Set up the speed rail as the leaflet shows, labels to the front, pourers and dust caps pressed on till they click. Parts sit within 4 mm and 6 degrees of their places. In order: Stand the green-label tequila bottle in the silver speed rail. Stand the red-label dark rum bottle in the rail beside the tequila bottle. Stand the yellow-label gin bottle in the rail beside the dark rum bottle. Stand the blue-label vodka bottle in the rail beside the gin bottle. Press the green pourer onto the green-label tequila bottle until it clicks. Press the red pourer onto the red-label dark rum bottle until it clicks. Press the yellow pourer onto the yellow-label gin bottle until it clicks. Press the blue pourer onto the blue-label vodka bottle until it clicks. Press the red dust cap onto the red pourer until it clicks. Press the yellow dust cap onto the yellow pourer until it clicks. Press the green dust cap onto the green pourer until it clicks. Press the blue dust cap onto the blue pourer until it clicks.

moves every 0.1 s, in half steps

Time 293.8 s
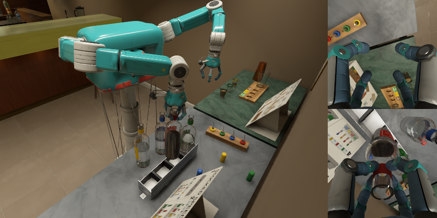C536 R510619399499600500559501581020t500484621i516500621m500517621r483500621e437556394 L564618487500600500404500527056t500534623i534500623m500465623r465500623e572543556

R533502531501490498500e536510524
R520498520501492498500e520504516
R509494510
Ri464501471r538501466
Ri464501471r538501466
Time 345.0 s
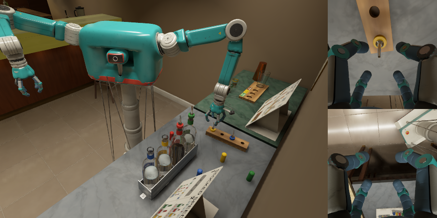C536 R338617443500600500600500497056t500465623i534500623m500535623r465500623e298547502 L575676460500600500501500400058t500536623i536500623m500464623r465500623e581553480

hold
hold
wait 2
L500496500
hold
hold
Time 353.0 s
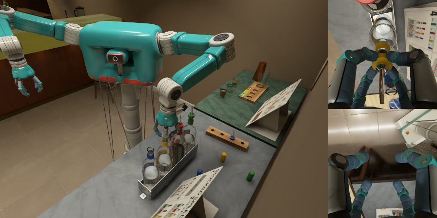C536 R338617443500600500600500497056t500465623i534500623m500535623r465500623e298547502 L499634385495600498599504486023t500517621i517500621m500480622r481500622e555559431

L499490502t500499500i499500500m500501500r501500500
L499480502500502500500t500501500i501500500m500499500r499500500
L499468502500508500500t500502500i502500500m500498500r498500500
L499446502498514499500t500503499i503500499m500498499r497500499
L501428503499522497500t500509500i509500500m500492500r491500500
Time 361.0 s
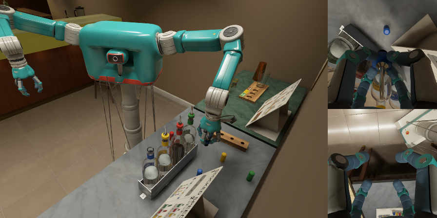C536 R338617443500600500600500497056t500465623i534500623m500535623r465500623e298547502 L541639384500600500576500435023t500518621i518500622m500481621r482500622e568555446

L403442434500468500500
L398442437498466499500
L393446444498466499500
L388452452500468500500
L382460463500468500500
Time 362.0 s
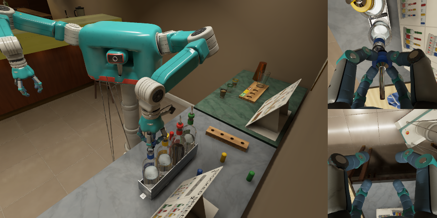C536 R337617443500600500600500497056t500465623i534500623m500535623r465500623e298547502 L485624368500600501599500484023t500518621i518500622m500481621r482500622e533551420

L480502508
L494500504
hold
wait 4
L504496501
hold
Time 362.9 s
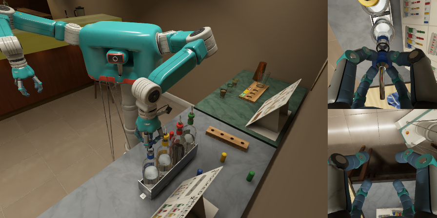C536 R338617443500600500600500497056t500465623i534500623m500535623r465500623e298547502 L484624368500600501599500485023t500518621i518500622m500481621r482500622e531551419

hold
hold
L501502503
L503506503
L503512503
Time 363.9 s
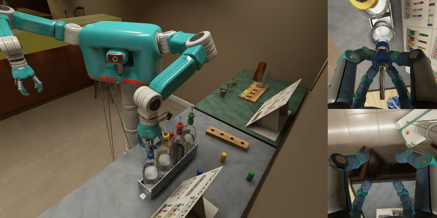C536 R338617443500600500600500497056t500465623i534500623m500535623r465500623e298547502 L485632369500600501599500485023t500518621i518500622m500481621r482500622e531555418

L501520503
L501522503
L501530503
L501536503
L501536503503500499500
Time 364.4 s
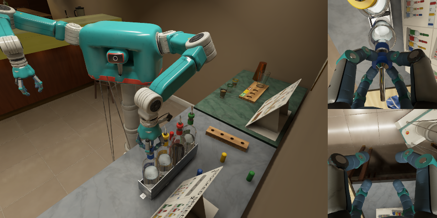C536 R338617444500600500600500497056t500465623i534500623m500535623r465500623e298547502 L484634369499600499599500486023t500518621i518500621m500481621r482500621e531556418

L501530503
L504512501
L504494501
L502492501
L501492503
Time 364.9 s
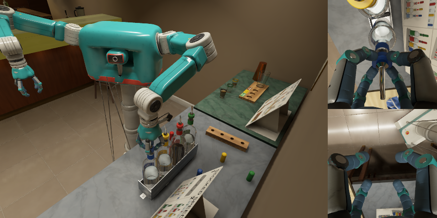C536 R338617442500600500600500497056t500465623i534500623m500535623r465500623e298548502 L485633368500600501599500486023t500518621i518500621m500481621r482500621e531556418

hold
hold
L499490502t500478486i467500476m500533477r533500476
L499486502t500492496i487500494m500513494r513500494
L499474502500504500500t500501500i501500500m500499500r499500500
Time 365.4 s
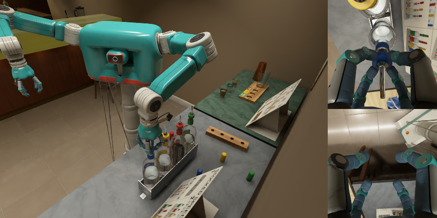C536 R338617442500600500600500497056t500465623i534500623m500535623r465500623e298547502 L485633369500600501599500485025t500519621i519500622m500481622r481500622e532556418

L499454502500508500500t500502500i502500500m500498500r498500500
L499424502500514500500t500503500i502500500m500497500r498500500
L500414504500520500500t500509501i510500501m500491501r490500501
L498422506500524500500t500511501i512500501m500489501r488500501
L495440513500524500500t500509501
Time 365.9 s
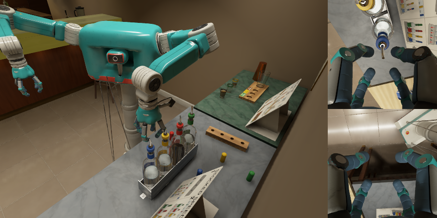C536 R338617443500600500600500497056t500465623i534500623m500535623r465500623e298547502 L484614369500600500595500469042t500528622i528500623m500472622r472500623e533548421

L490464528500524500500t500506501m500494501
L483490545500524500500i503500500r497500500
L479522569500524500500i502500500
L477546585502524501500m500499500
L479566597502524501500m500499500e517506506
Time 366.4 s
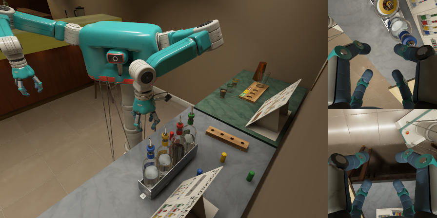C536 R338617443500600500600500497056t500465623i534500623m500535623r465500623e298547502 L479618386500600500585500448050t500532623i532500623m500468623r468500623e537546424

L484578601500524500500
L490586603500524500500
L499590602502524501500
L509590597502524501500
L514592595500524500500
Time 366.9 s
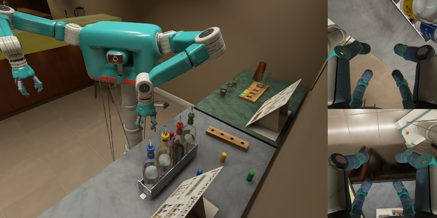C536 R338617443500600500600500497056t500465623i534500623m500535623r465500623e298548502 L478643412500600500572500430051t500532623i533500623m500468623r468500623e540553423

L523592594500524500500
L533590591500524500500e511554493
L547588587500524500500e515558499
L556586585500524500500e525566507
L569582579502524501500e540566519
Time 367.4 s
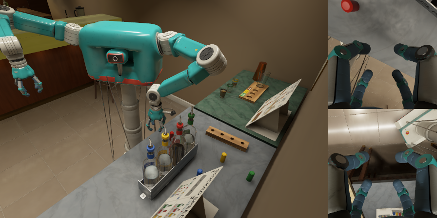C536 R338617443500600500600500497056t500465623i534500623m500535623r465500623e298547502 L490668436501600500554500416051t500532623i533500623m500468623r468500623e544568422

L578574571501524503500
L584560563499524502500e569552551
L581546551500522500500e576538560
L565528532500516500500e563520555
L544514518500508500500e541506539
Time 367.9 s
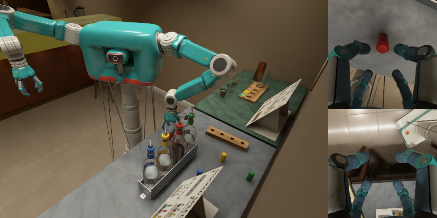C536 R338617443500600500600500497056t500465623i534500623m500535623r465500623e298547502 L510682448500600500538500407051t500532623i533500623m500468623r468500623e561580435

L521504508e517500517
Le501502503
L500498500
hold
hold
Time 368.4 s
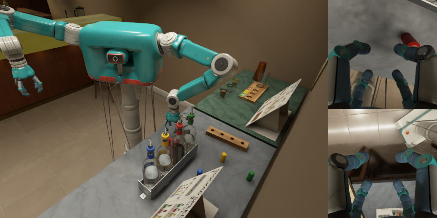C536 R338617443500600500600500497056t500465623i534500623m500535623r465500623e298547502 L511682449500600500538500407051t500532623i533500623m500468623r468500623e563580437

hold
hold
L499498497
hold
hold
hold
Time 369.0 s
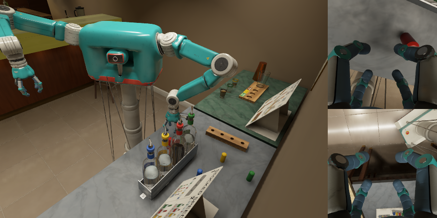C536 R338617443500600500600500497056t500465623i534500623m500535623r465500623e298547502 L511682449500600500538500407051t500532623i533500623m500468623r468500623e563580437

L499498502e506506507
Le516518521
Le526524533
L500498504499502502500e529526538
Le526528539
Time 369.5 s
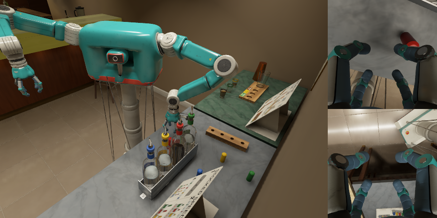C536 R338617443500600500600500497056t500465623i534500623m500535623r465500623e298547502 L511682449500600500537500407051t500532623i533500623m500468623r468500623e568584443

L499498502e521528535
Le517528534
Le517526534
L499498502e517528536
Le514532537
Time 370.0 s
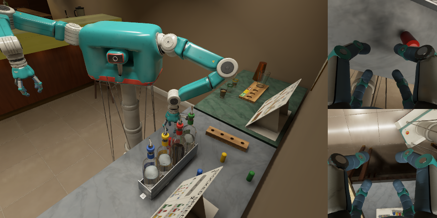C536 R338617443500600500600500497056t500465623i534500623m500535623r465500623e298547502 L511682449500600500537500407051t500532623i533500623m500468623r468500623e573591453

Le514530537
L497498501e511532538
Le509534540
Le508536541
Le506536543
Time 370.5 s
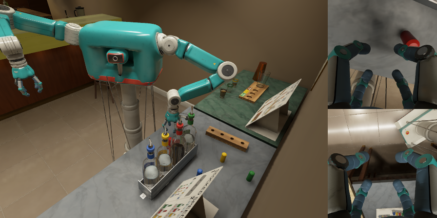C536 R338617443500600500600500497056t500465623i534500623m500535623r465500623e298547502 L511682449500600500537500407051t500532623i533500623m500468623r468500623e576600463

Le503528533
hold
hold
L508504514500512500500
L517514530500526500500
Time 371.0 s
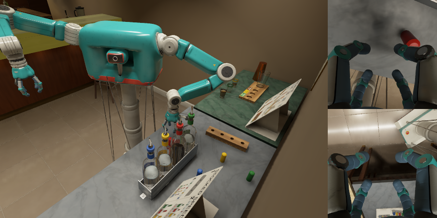C536 R338617443500600500600500497056t500465623i534500623m500535623r465500623e298547502 L512683450500600500534500406051t500532623i533500623m500468623r468500623e577603468

L527526544498544499500
L531534548498560499500
L526530535498570499500
L512520515499576497500
L489506494500576496500
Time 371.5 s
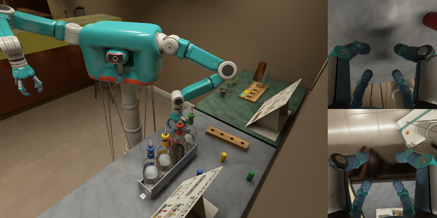C536 R338617443500600500600500497056t500465623i534500623m500535623r465500623e298547502 L518690458502600498478498402051t500532623i533500623m500468623r468500623e579601471

L470492478501576496500
L452474463501576496500e469516440
L441460453501576496500e463510427
L447458448501576496500e462500429
L462464446501574496500e468488437
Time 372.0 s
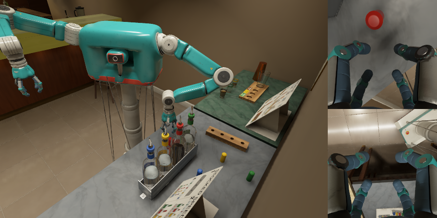C536 R338617443500600500600500497056t500465623i534500623m500535623r465500623e298547502 L506684448505600496420502440051t500532623i533500623m500468623r468500623e570604455

L488478445501570496500
L509494446501564496500
L522504457501548496500
L524508468501528498500
L516504485500514500500
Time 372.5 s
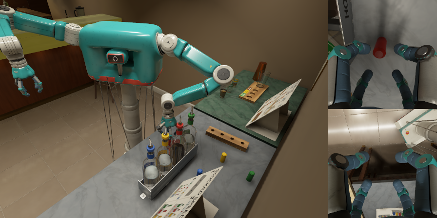C536 R338617443500600500600500497056t500465623i534500623m500535623r465500623e298548502 L507682435507600495401506486051t500532623i533500623m500468623r468500623e568598448

L506500496
hold
hold
L502508501t500496500i496500500m500504500r504500500
L502518501t500495500m500505500
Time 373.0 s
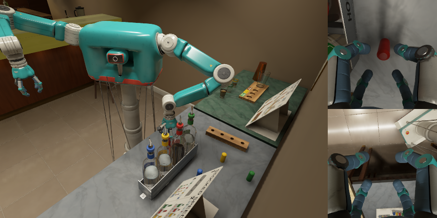C536 R338617443500600500600500497056t500465623i534500623m500535623r465500623e298548502 L508684435506600494401506488050t500532623i532500623m500468623r468500623e568598448

L501528503i495500500m500505500r504500500
L501532503t500497500i496500500m500504500r504500500
L500528500t500493498i490500497m500510497r510500497
L500520500t500499500i498500500m500502500r502500500
Lt500494498i492500497m500509497r508500497
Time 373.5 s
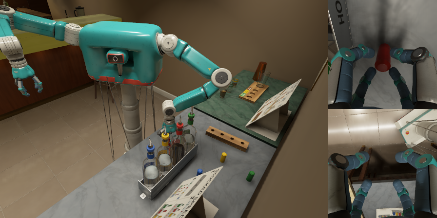C536 R338617443500600500600500497056t500465623i534500623m500535623r465500623e298548502 L508691434506600494401506488033t500524622i523500622m500477622r477500622e567603449

L499502502t500502501i503500501m500497501r497500501
L499498502t500502501
Li504500502r496500502
Lt500497500i498500501m500502501r501500501
L502500501t500488500i490500501m500511501r510500501
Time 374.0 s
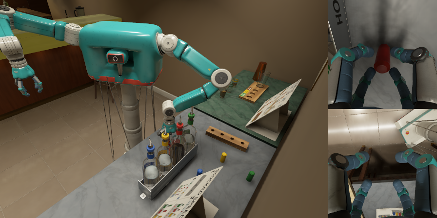C536 R338617443500600500600500497056t500465623i534500623m500535623r465500623e298548502 L508692435506600494401506488036t500525623i525500623m500475623r475500623e567603449

L502502501498500499500t500489500i489500500m500511500r511500500
Lt500496499i494500498m500507498r507500498
Lt500486492i478500488m500522487r522500488
Lt500476483i467500475m500535473r535500474
L500496500t500472479i464500470m500538467r538500468
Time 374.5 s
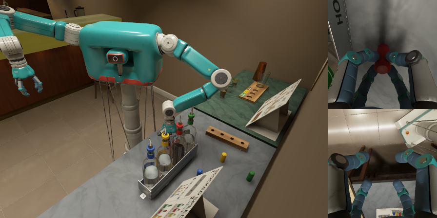C536 R338617443500600500600500497056t500465623i534500623m500535623r465500623e298548502 L508692435507600494401506488018t500516622i515500621m500484622r483500622e567603449

L500484500t500477485i471500479m500532477r532500477
L500468500t500479487i472500481m500530479r530500479
L496446499
L491426495m500531478
L481404489e501448479
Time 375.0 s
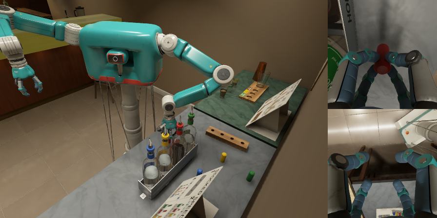C536 R338617443500600500600500497056t500465623i534500623m500535623r465500623e298548502 L507682434507600493401506488018t500515622i515500621m500484622r483500622e568597448

L469388480e492446469
L459382472e486448463
L454382468t500476484i469500476m500534474r534500474e475456459
L454382462t500474481i466500472m500537469r537500469e471452457
L459382460t500471477i463500467m500539464r539500464
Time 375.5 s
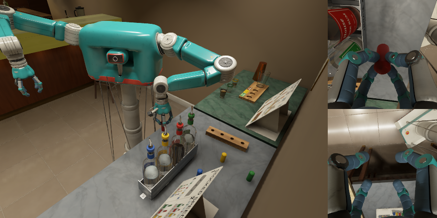C536 R338617443500600500600500497056t500465623i534500623m500535623r465500623e298547502 L497651426507600493401506488018t500515622i515500621m500484622r484500622e564583438

L471380457t500473480i465500471m500538468r537500468
L485378458t500478486i471500480m500532477r531500477
L507378458t500480487i473500481m500531478r530500479
L526382458
L547392458t500479487
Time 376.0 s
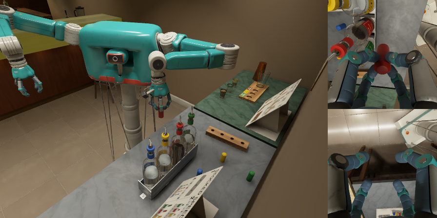C536 R338617443500600500600500497056t500465623i534500623m500535623r465500623e298547502 L495618415507600493401506488018t500515621i515500621m500484622r484500622e562567436

L565406456
L576434455
L575460457500498500500
L559482466
L539496476500500500500
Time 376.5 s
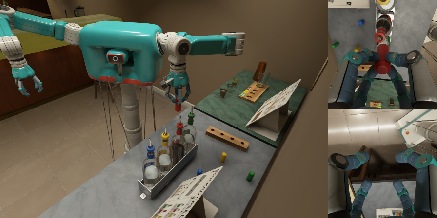C536 R338617443500600500600500497056t500465623i534500623m500535623r465500623e298547502 L513603404507600494401506488018t500515622i515500621m500484622r484500622e569559447

L519502488
hold
hold
hold
hold
L503502499505500504500
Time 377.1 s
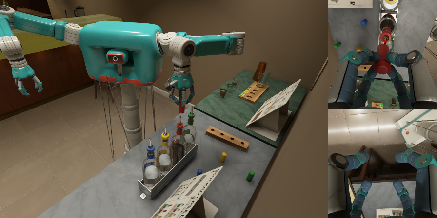C536 R338617443500600500600500497056t500465623i534500623m500535623r465500623e298547502 L516603402507600494401506488018t500515622i515500621m500484622r484500622e570559448

L503510499507500509500
L502524501506500507500
L501536503
L501548503
L501552503e502510501
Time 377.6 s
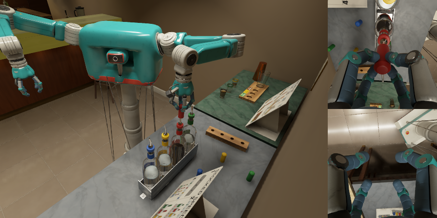C536 R338617443500600500600500497056t500465623i534500623m500535623r465500623e298547502 L516611402503600498401503488018t500515622i515500621m500484622r484500622e571562448

L501546503
L499536502
L499526502
L501516503
L501516503
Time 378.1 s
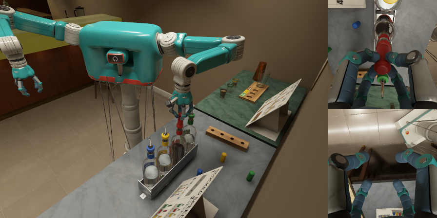C536 R338617443500600500600500497056t500465623i534500623m500535623r465500623e298547502 L516621402503600498401503488018t500515622i515500621m500484622r483500622e571564448

L501526503t500477485i471501480m500532477r532501476
L502532501t500475482i468501476m500535472r535501472
L502536501t500473479i464500468m500538466r538500467
L502536501t500472478i463500466m500539464r539500465
L504532501t500472479m500539465r539500466
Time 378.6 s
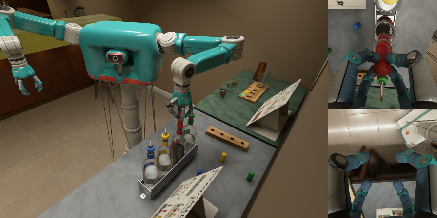C536 R337617444500600500600500497056t500465623i534500623m500535623r465500623e298547502 L516622402503600496401502488017t500514621i514500620m500484621r484500621e571564448

L504512501i463500467
L502494501
L503492499
hold
Lt500476483i468500474m500535473r535500473
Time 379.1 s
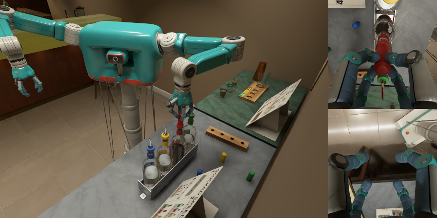C536 R338617443500600500600500497056t500465623i534500623m500535623r465500623e298548502 L516621402503600498401503488017t500515621i514500621m500484621r484500621e571564448

Lt500478486i470500478m500532477r532500477
Lt500476483i467500474m500535472r535500472
Lt500480487i472500480m500530479r530500479
L499492502t500493497i489500495m500512495r512500495
L499488502t500501500i501500500m500499500r499500500
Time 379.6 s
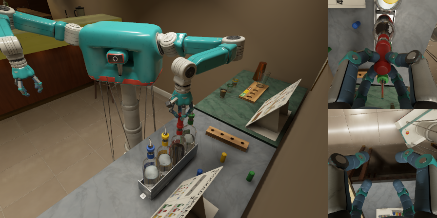C536 R338617443500600500600500497056t500465623i534500623m500535623r465500623e298547502 L516621402503600498401503488018t500515621i515500621m500484622r483500622e571564448

L499476502t500502500i502500500m500498500r498500500
L500464500t500503499i502500499m500497499r497500499
L502452501t500503499i503500499m500497499r497500499
L506450500502500501500t500513501i514500501m500487500r488500500
L526460499t500513502i514500502m500487501r488500501
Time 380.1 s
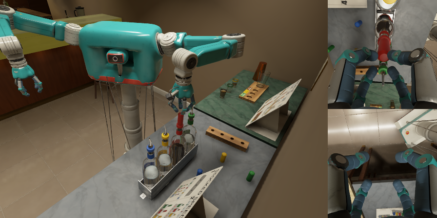C536 R337617443500600500600500497056t500465623i534500623m500535623r465500623e298547502 L516612402503600498401502488030t500521621i520500621m500478622r478500622e571561449

L548474496501500503500
L577494494t500505501i507500501
L601518492
L611544494r498500500
L608566497500498500500t500501500
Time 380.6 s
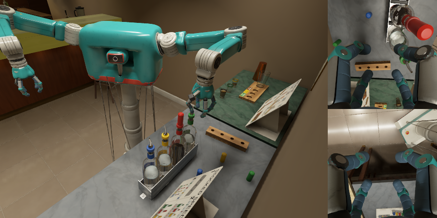C536 R338617443500600500600500497056t500465623i534500623m500535623r465500623e298547502 L538614400501600499401501488050t500532623i532500623m500468623r468500623e577557461

L595584503
L583598507500500500500
L572606512
L563612515
L555616518
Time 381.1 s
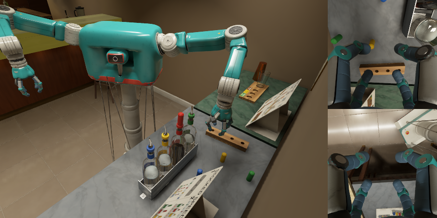C536 R338617443500600500600500497056t500465623i534500623m500535623r465500623e298547502 L560641401501600500401501488051t500533623i532500623m500468623r467500623e579560465

L550616521499500502500
L549616522e501544485
L549614524e498546482
L549602522e499550487
L546586521
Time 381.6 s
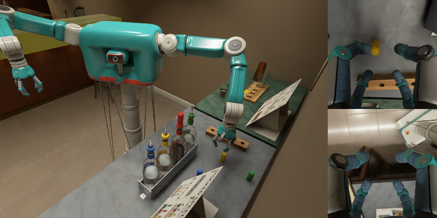C536 R338617443500600500600500497056t500465623i534500623m500535623r465500623e298548502 L573672406500600500401500488051t500533623i532500623m500468623r467500623e579572462

L536560518
L526536512
L515516506
hold
L500498500
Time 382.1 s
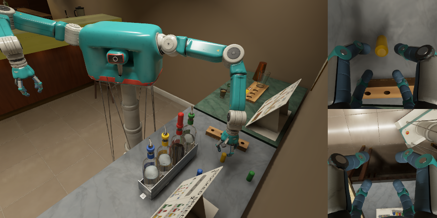C536 R338617443500600500600500497056t500465623i534500623m500535623r465500623e298548502 L579682409500600500401500488051t500533623i532500623m500468623r467500623e579578461

hold
L498500499t500496500i496500500m500503500r504500500
L497508497t500495500i495500500m500504500
L496518492t500495500r504500500
L498528495t500496500i496500500m500504500r504500500
L499532497t500496499i495500499m500504499r505500499
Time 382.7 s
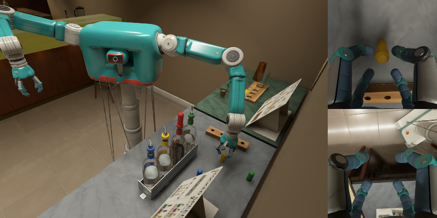C536 R338617443500600500600500497056t500465623i534500623m500535623r465500623e298548502 L579686407500600500401500488042t500527623i528500623m500472623r471500623e578582459

L499528502t500489496i484500494m500515495r515500495
L499520502t500497499i496500499m500503499r503500499
L501510503t500493498i490500497m500509497r510500497
Lt500506502i508500503m500494503r494500503
L500498500
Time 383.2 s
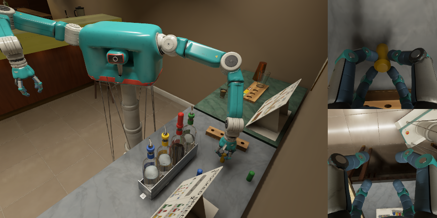C536 R338617443500600500600500497056t500465623i534500623m500535623r465500623e298548502 L579692407500600500401500488026t500520621i518500621m500480620r481500621e577586458

Lt500506502
Li504500501
Lt500497500i497500500m500503500r504500500
L500500500t500488500i489500500m500511500r512500500
L500502500503500499500i489500500
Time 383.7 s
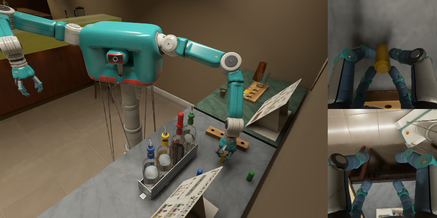C536 R338617443500600500600500497056t500465623i534500623m500535623r465500623e298548502 L579692407500600500401500488026t500519623i520500623m500480623r480500623e577587458

Lt500492497i488500495m500512495r512500495
L500498500500500500500t500500499i498500500m500501500r501500500
Lt500491496i488500495m500513494r513500494
L501496503t500481491i476500486m500525486r526500485
L501484503t500472481i463500470m500538470r538500469
